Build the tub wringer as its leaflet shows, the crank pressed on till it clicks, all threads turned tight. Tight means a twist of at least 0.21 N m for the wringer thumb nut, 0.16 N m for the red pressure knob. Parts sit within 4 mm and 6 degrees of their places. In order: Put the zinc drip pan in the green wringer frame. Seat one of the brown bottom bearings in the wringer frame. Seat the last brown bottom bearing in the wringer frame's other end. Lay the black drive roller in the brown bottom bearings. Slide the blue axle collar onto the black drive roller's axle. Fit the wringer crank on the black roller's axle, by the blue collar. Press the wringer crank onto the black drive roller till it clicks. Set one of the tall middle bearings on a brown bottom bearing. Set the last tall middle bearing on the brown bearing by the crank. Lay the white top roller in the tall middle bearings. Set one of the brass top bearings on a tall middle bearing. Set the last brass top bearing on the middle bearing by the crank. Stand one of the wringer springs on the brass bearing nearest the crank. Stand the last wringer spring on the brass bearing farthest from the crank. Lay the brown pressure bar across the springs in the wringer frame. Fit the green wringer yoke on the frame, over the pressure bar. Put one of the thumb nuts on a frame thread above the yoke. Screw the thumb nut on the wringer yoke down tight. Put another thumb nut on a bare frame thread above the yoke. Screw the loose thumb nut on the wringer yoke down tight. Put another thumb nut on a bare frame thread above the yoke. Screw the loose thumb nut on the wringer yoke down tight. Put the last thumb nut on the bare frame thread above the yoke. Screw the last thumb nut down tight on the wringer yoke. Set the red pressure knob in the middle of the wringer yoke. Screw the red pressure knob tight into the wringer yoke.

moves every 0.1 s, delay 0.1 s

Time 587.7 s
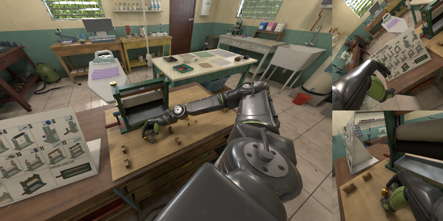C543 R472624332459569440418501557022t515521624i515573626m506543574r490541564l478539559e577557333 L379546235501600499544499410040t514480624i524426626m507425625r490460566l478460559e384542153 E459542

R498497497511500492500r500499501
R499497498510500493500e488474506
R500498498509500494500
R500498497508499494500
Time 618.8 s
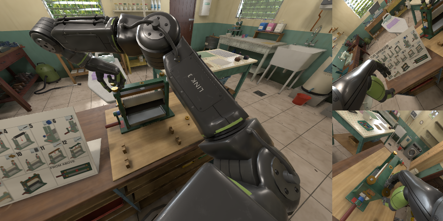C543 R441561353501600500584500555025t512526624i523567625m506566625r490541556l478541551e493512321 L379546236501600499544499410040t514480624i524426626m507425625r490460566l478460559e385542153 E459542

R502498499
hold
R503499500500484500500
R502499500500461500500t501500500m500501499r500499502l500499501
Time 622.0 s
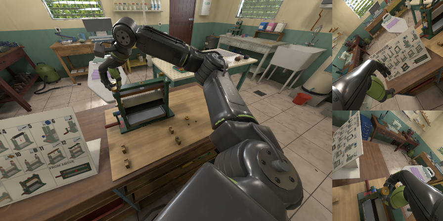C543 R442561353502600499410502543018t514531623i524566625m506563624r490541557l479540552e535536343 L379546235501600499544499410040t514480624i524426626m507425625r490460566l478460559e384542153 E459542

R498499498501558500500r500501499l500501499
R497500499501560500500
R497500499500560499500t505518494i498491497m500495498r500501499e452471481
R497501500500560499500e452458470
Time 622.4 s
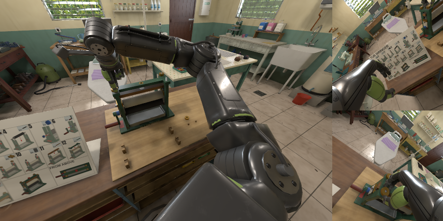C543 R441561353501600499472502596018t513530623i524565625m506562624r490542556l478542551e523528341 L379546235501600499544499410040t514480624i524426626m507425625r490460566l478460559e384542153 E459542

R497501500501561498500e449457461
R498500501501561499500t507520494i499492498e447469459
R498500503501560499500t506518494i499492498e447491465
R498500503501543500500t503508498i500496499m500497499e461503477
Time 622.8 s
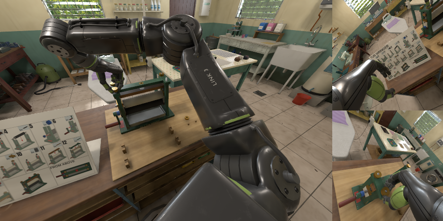C542 R441561352501600498556501583018t513531623i523566625m505563624r490542556l478542551e502512327 L379546236501600499544499410040t514480624i524426626m507425625r490460566l478460559e384542153 E459542

R499500503501519500500t500499500i499500500m500499500
Rt500496500i499502499m500501499
R501500503t501496500i500503499m500502499
Ri500502500
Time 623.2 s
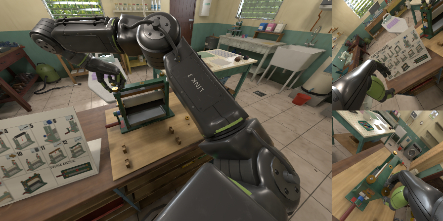C542 R441561353501600499583499555023t511528623i523567625m505565624r490542556l478542551e493513321 L379546236501600499544499410040t514480624i524426626m507425625r490460566l478460559e385542153 E459542

R501499499500499500500i500499500
R502498498500482500500
R503498499500459500500
R503498499500444501500m500499500e547484515
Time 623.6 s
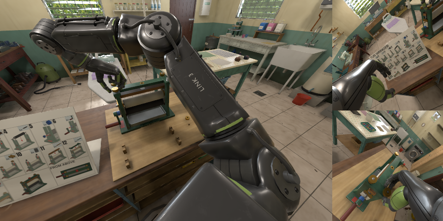C543 R441561353501600499577499563026t512526623i523567624m505567624r490542556l478542551e496511321 L379546235501600499544499410040t514480624i524426626m507425625r490460566l478460559e385542153 E459542

R503499499499441501500t500499500r500500501
R503499499499440500500t501498501i500501501m501501501r500498503l500499501e553500519
R502499500500440500500t502498501r500497503
R501498500500441501500i500502501m501502501r500497503l501498505e550517520
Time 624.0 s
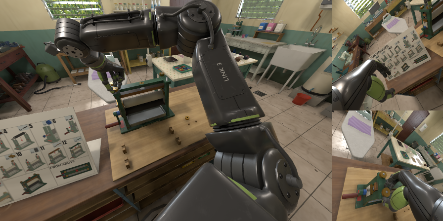C543 R441561353502600499503501600026t512525623i523567624m505567624r490542557l478541551e517508329 L379546235501600499544499410040t514480624i524426626m507425625r490460566l478460559e385542153 E459542

R502499500499443501500m500502501r500500505l501499504
R503499501499446501500
R502499502499450501500t501500500i501501500r500500503l500500502e524526513
R501499502499451501500r500500502
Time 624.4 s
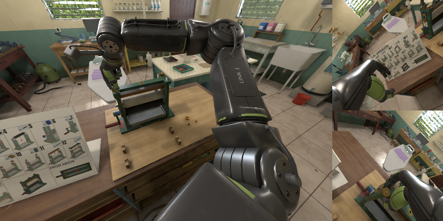C543 R441561352502600499427502568030t514524624i523569625m506569625r490540562l479540555e535517337 L379546235501600499544499410040t514480624i524426626m507425625r490460566l478460559e385542153 E459542

R501499501500452501500r500500502l500500502e500538515
R501499501500451501500t500502500i500498500m500498500r500501503l500500503e485549517
R502500502499449500500t500504500i500495500m500495500e469549513
R502501502499446500500t500504500e459536505
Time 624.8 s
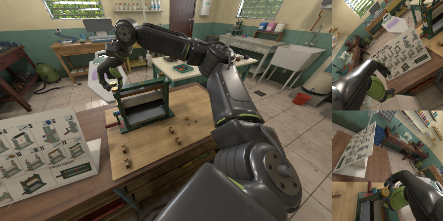C543 R441561353502600500400502502030t515525624i524569625m506569625r490540565l478539558e536532343 L379546235501600499544499410040t514480624i524426626m507425625r490460566l478460559e385542153 E459542

R501501500499458501500t500504500i500495500m500496500
R501500499500480500500t501500500i499498499m501500500
R503498499500509500500t501508498i499494498m500497498r500500498l501500499
R504499499500535499500t501518495i498490497m500493497r500500497l501500497
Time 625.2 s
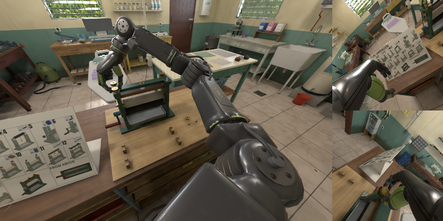C543 R442561353501600499415501448023t515528624i524567626m506564625r490541566l478539559e524542343 L379546235501600499544499410040t514480624i524426626m507425625r490460566l478460559e385542152 E459542

R504499499500549500500t502524491i498487496m499490495
R502498499501553500500i498486496m500490496r500500497l500500497
R501498498501553500500t504520493i498485496m500489496r500500497
R500499498500552500500l500500498e502480496
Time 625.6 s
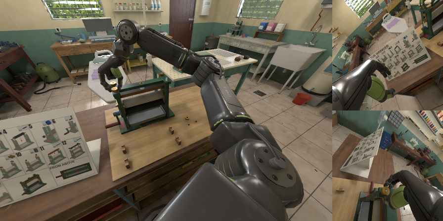C543 R442561353502600499400502508017t513532623i524566625m506563624r490541563l479540556e534540344 L379546235501600499544499410040t514480624i524426626m507425625r490460566l478460559e385542152 E459542

R500499498500552500500t505518494i498487496m499491497r500500497l501501498
R500499498501555500500t505517495i498490497m499493497l501501498
R499499499501558500500t505514496i498491498m500494498r499500497l500501498e466474490
R499499499500560499500t505513496i498492498m500495498l500500498
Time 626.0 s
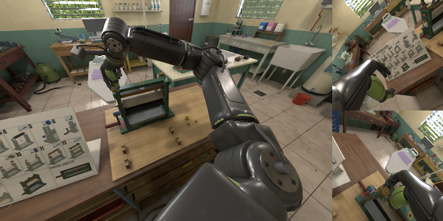C543 R442561352501600499435502576017t513531624i524565625m506562624r491541560l479540554e531532342 L379546235501600499544499410040t514480624i524426626m507425625r490460566l478460559e385542153 E459542

R498500499500560499500t506512497i499493498m500496499r500501498l500501498e451473481
R498501499501560499500t505511497i499494498r500501498l500501499e450463471
R498501500501560498500m500497499e449459461
R499500501501559499500t506511497r500501499e448471460
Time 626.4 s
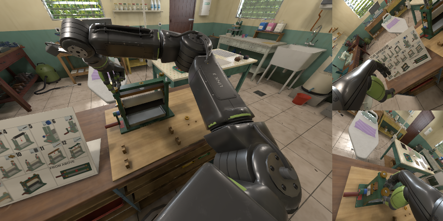C543 R441561352500600498518502598018t513529624i524564625m506562624r490541557l479541551e513519335 L379546235501600499544499410040t514480624i524426626m507425625r490460566l478460559e384542153 E459542

R499500502501556499500t506513497e450493468
R499500502501540500500m500496499r500502499e463503479
R499500502500519500500t507514496i499493498m500495498
hold
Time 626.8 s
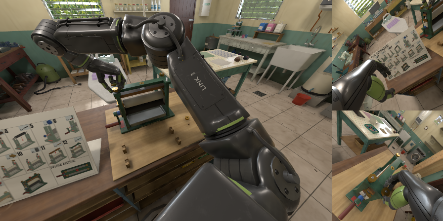C542 R441561353501600499581499559019t513530624i524565625m506563625r490542556l478542551e495513322 L379546236501600499544499410040t514480624i524426626m507425625r490460566l478460559e385542154 E459542

hold
Rt507512496
R500499502t503506498i499497499m500497499
R500499502500496501500t499500500i500501500m500501500
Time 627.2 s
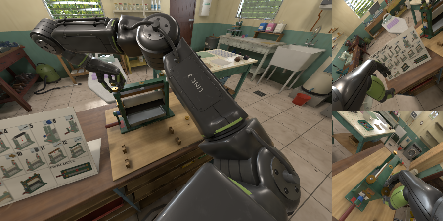C542 R441561353501600499583499555018t513530624i524565625m506563624r490543556l478542551e493513321 L379546236501600499544499410040t514480624i524426626m507425625r490460566l478460559e384542154 E459542

R500499502500476501500t500498500i500502500m500503500
R501499501500453501500t500496500i500504500m500504500e538482511
R502498500500442501500m500502500
R504498498500440500500i500502500
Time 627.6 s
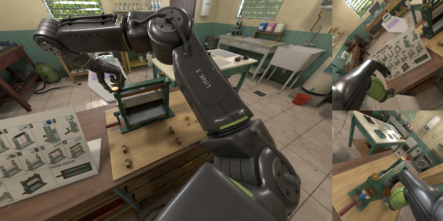C543 R441561353501600499560500580025t513527624i524567625m506566625r490543556l478542551e502509324 L379546236501600499544499410040t514480624i524426626m507425625r490460566l478460559e385542153 E459542

R503498498500440500500m500501500e553502519
R502498499500440501500t500499500m500501500r500499501l500499501
R502498500500442501500t501499500m500502500r500499502l500498504e549519520
R502499501499443500500r500498506l500499503
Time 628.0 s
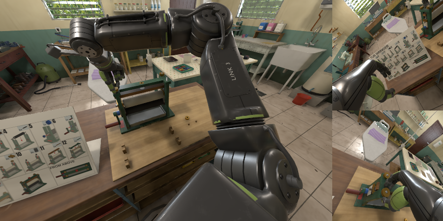C543 R441561352501600499475501597028t513525624i524569625m506568625r490543556l478541551e524509332 L379546235501600499544499410040t514480624i524426626m507425625r490460566l478460559e385542153 E459542

R502498501499446500500t502499500i500501500m501501500r500499504l501498503e532526515
R502499501500450501500t501499500r500497504l501499504
R502499501500452501500t501500500r500498503
R501499501499451501500t501500500r500499503l500501503e496543516
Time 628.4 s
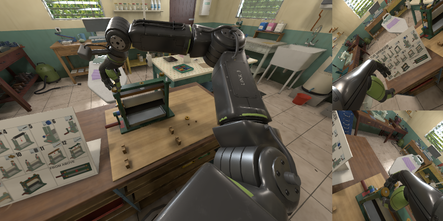C543 R441561352502600500413502550030t514524624i524570625m506569625r490541561l479539556e538520338 L379546235501600499544499410040t514480624i524426626m507425625r490460566l478460559e385542153 E459542

R501498501499450501500t501503501i500496500m500496501r500501503l500500502e481550516
R502500503500448500500e466547511
R501501501500447500500t500503500i500496500m500495500
R501501499499464500500t500505500i499500500
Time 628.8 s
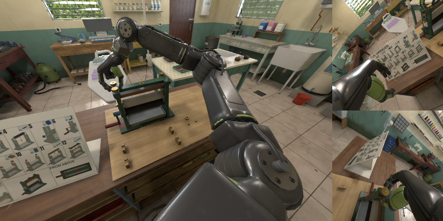C543 R441560353501600500403501477027t515526624i524568625m507567626r490540565l479539559e531538344 L379546235501600499544499410040t514480624i524426626m507425625r490460566l478460559e385542153 E459542

R502499499499489501500t500503499i499498499
R503499499500518500500t501511497i499494498m499495497r500500499l500500499
R503499499501541499500t501516495i499491498m499492497r500500497l501500497
R503498499500551500500t503518494i499490498m499491496
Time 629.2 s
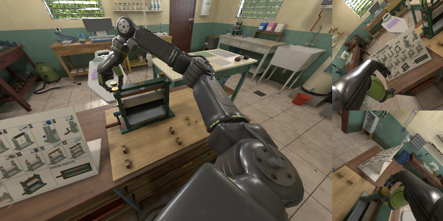C543 R442561353501600499409501458021t515529624i523566625m506564625r490540565l479539559e527541344 L379546235501600499544499410040t514480624i524426626m507425625r490460566l478460559e385542152 E459542

R502498499500553501500t503521493i499488497m500489496r500500497l501501497
R501499498500553500500t504523492i499486496m500487495r500500497l501500497
R500499498500553500500i498486496l500500498
R500499498501553500500t504521492i498487496r499500497l500500498
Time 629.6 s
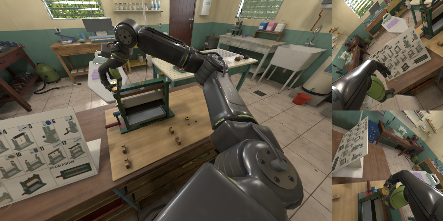C543 R442561353502600499406502533018t514531623i524566625m506563625r491540561l479539555e536537343 L379546235501600499544499410040t514480624i524426626m507425625r490460566l478460559e385542152 E459542

R500499498501555500500t504519493i498490497m500490496l500500498e474477493
R499499498501559500500t503517495i499491498m500492497r500501497l500501498e464473489
R498499499501560500500t503515496i499492498m500493498r500501498l500501498e454474485
R498500499500561499500t503514496i499493498m499494498e451470478
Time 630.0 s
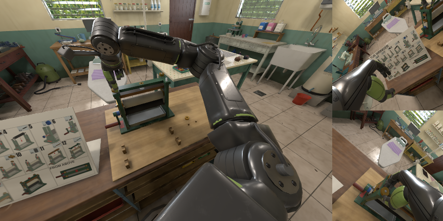C543 R442561352501600498459502591018t514530624i524565625m507562625r490540558l479540553e526528341 L379546235501600499544499410040t514480624i524426626m507425625r490460566l478460559e384542153 E459542

R498501499500560499500t504514496i499495498r500501499l500501499e450461468
R498501500501560499500t505512497i499496499m500495498e449461460
R499500501502559499500r500501499l500501499e448478462
R499500502502555500500t504508498i499496499m500496499e452498470
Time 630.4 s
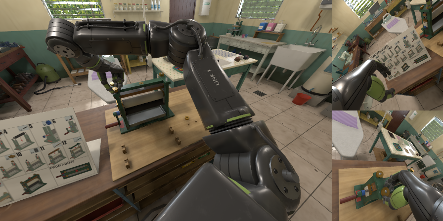C542 R441562352501600498545501589018t513530624i524564625m506562625r490541557l478541551e506513329 L379546236501600499544499410040t514480624i524426626m507425625r490460566l478460559e384542153 E459542

R499500503501534500500t501503499i500498499m499498499
Rt500499500i500501500m499500500r500499501l500499501
Rt500496500i500503500m500502500
R501499501501501501500t501496500i500504500m500504500
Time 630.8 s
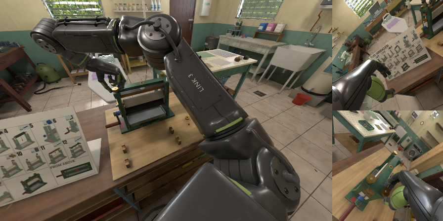C542 R441561353501600499583500556021t512529624i524565625m505564625r490542556l478541551e494513322 L379546236501600499544499410040t514480624i524426626m507425625r490460566l478460559e385542153 E459542

Ri500502500
hold
Rt501499500m500502500r500500502l501500502
R502499500500496500500i500501500m501502500r500498503l500500503
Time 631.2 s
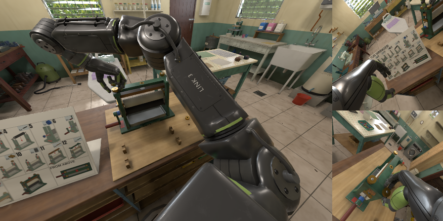C543 R441561353501600499584500555028t513525624i524568625m505568625r490541557l478541552e494513321 L379546235501600499544499410040t514480624i524426626m507425625r490460566l478460559e385542153 E459542

R502499501500475500500t502499501r500499505l500499503e518488504
R502499500500453500500l501498503
R504499499500443500500l501498503
R504499499500441501500r500500502l501499503e552494518
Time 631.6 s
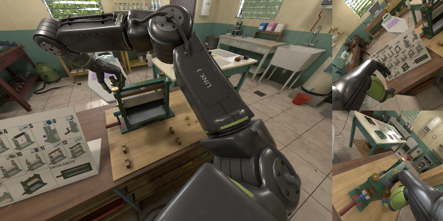C543 R441561353501600499559500581030t514524624i524569625m506570625r491539562l478539555e503509323 L380546235501600499544499410040t514480624i524426626m507425625r490460566l478460559e385542153 E459542

R503498499499441501500r500500502e553501518
R502498499499441500500r500500502
R501498500500442501500l500501501
R501499501500443501500r500500502e542524518
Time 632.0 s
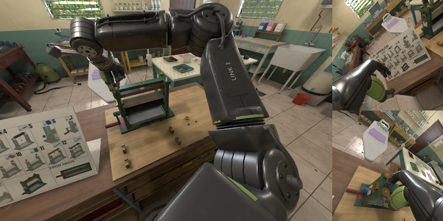C543 R441561352502600499475501597030t515524625i524569625m506570625r491540564l479538558e524509332 L379546235501600499544499410040t514480624i524426626m507425625r490460566l478460559e385542153 E459542

R502499501500447501500l500501501
R502499501499451501500r499501501l500500501
R502500501499453501500
R501499502499451501500e496542515
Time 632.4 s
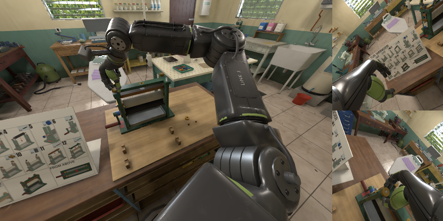C543 R441561352502600500413502550030t515524625i524569625m506570625r490540566l479539559e538520338 L379546235501600499544499410040t514480624i524426626m507425625r490460566l478460559e385542153 E459542

R501499502500450500500t500506500i500496500m500495500e480551516
R502501502500448500500e466546511
R501501501499447500500t500506500i500496500m500495500e457530503
R501501500499464500500t500502499i500499499m500499499
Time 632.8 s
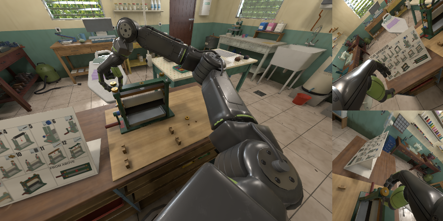C543 R441561353501600500403501477024t515528625i524568625m506566625r490540566l479539560e531538344 L379546235501600499544499410040t514480624i524426626m507425625r490460566l478460559e385542153 E459542

Rt501510497i499494499m500496498r500500498l500500498
Rt502518494i499491498m499493497r500500497l501500497
R503499499500500500500t502516495i499492498
Rt503517494i499491497m500493497r500500497l501501497
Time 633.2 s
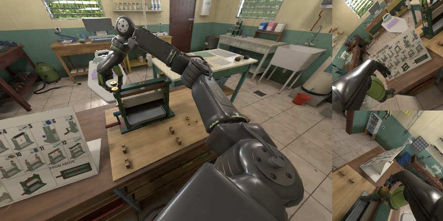C543 R442561353501600499415501448019t514531624i524567625m506564625r490540564l479539558e524542343 L379546235501600499544499410040t514480624i524426626m507425625r490460566l478460559e385542152 E459542

Rt503517494i498490497m500492497r500500497
R502498498500503500500t504519494i498489497m500491497l500500498
R502499498500520499500r500500497l500500498
R502499497500541499500l500500498
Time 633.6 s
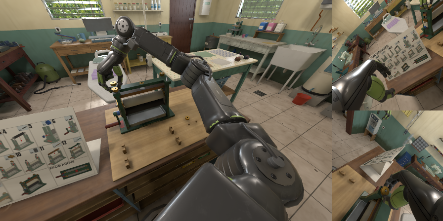C543 R442561353501600499414500449018t514532623i524567625m506564624r490540561l479540555e524542343 L379546235501600499544499410040t514480624i524426626m507425625r490460566l478460559e385542152 E459542

R502499497501551500500t504518493i499490497m500493497r500501497l500501498
R501500497500553500500t504517494i499491497m500494497l500501498
R500500497500553500500t504516495i499491498r500501498e511483497
R499499496500552500500t504516495r500501498l500501498
